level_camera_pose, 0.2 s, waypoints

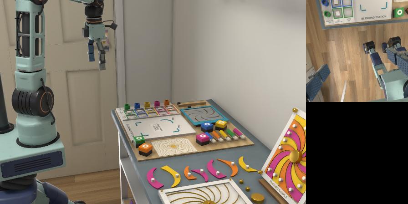R -243 448 1556, 0 100 0, 43 0 -90, 138. Base. Camera 747, 0 37 93, 100 0 0
R439612639500600500543500410138 B500500500

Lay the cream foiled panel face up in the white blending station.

B535530471
